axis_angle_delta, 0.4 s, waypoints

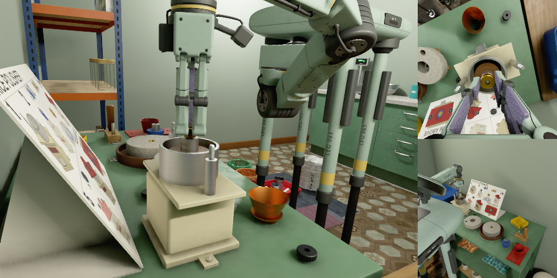R 726 235 1048, 0 0 -100, 53 85 0, 28. Base. Camera 965 590 1135, -60 -76 -26, -79 61 5

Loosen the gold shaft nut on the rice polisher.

position: 0.0 0.1 0.0; rotation: -0.05 0.01 1.00 0.1; gripper: 3.8
base: 0.0 0.0 0.0
